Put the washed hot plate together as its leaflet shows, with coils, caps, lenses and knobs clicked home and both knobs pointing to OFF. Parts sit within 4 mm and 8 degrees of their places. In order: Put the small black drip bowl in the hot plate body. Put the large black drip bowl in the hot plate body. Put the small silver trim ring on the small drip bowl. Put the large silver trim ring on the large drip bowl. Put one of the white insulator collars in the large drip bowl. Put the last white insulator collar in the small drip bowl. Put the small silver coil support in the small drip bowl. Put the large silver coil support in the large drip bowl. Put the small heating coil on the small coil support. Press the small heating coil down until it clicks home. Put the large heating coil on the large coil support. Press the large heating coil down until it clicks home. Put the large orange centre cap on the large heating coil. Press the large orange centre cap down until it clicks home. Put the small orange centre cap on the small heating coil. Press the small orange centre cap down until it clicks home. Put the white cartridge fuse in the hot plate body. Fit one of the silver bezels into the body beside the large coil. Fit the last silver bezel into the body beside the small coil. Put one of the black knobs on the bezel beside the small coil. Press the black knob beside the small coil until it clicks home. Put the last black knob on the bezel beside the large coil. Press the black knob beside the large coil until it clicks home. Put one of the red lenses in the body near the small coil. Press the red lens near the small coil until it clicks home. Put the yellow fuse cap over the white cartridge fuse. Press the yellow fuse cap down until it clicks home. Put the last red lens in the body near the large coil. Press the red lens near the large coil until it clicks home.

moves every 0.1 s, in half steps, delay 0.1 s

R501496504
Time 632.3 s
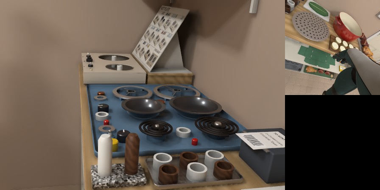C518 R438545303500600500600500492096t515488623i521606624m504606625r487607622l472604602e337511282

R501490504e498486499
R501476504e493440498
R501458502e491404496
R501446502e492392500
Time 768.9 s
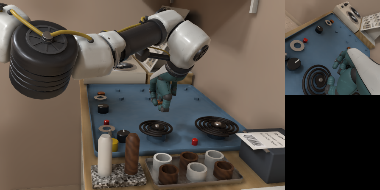C518 R514573434500600500466500594011t517529606i518566608m506543574r490540566l478539560e460526368

R498516494500494500500
hold
R496502501
hold
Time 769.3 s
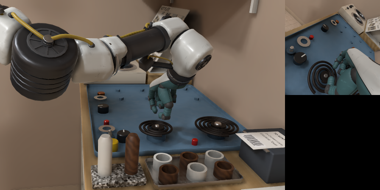C518 R515576433500600500463500593011t517529606i518566608m506543574r490540566l478539560e460527369

hold
R498496501
R498502501
R498512501
R498520501
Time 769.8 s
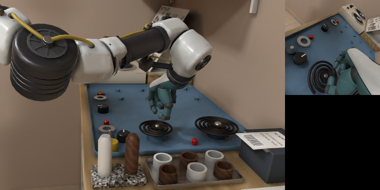C518 R515577433500600500463500593011t517529606i518566608m506543574r490540566l478539560e460528369

R498524501
R498522501
R496518501
R496512501t500505500i500495500
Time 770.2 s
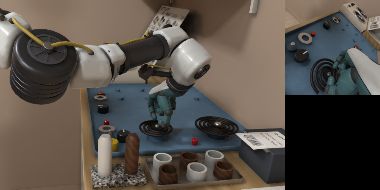C518 R515582433500600500463500593011t517529606i518566608m506543574r490540566l478539560e459530371

R498508499
R498502501i500495500
Ri500495500
Rt500496500i500495500
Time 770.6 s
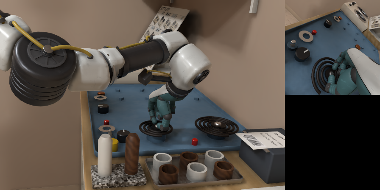C518 R515583433500600500463500593004t517533606i518560608m506543574r490540566l478539560e458531372

Rt501500499i501498499r500500499
Rt501503498i501496498m500500498r500500498l500501499
R498498499t501505498m500500497r500500497l501501498
Rt500503499l501501498
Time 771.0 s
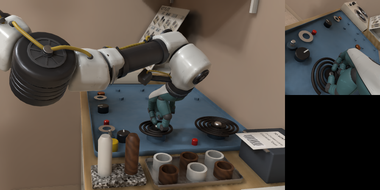C518 R515584433500600500463500593001t518533605i519557607m506543573r490540565l478539559e458531372

Rt500503500m500500498r500501498l500500498
Ri500497500
Rt500503499i500497499l500500499
Rt500504498i500495498m500500499r500500499
Rt500506498i501494498l501500499
Ri501494497m500501498r500500499
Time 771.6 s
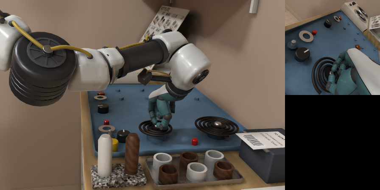C518 R515583433500600500463500593000t518534606i519556607m506543570r490541562l479540556e458531372

R498490501t500507497i501493497r500500499l500501499
R498476501t501508496m500500498r500501498l500501499
R498460501t501509496i502492496
R495450504500498500500t502510495i502491495l500500499
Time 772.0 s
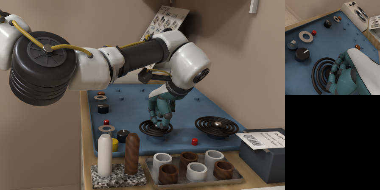C518 R515581433500600500463500593001t517534606i519556608m506544568r490541561l479540555e459529370

R484448519
R473454545500498500500t501511494i501489493m500501499r499500499l500500499
R459466569500496500500
R450478589500496500500t501513494i502488493m500500498r500500499l500500499
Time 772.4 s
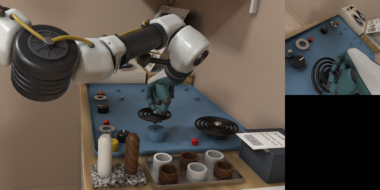C518 R511573438500600500461500592000t517535607i518556608m506544567r490542560l478540554e459530372

R446488596500496500500
R444494598500496500500t502514493i501487492m500500498r500501498l500501499
R442496599500496500500
R444496598502496499500t505515491i498487490l501501499
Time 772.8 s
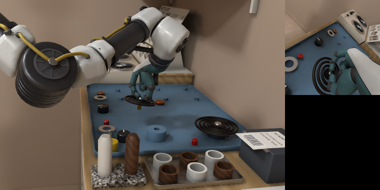C518 R499571460500600500458500591000t516535607i522556609m506544565r490542558l478541553e454540388

R445498594501496498500
R447498587499496498500t505516489i502485489m500500499r500500499l500500499
R456496572500496500500
R467496555
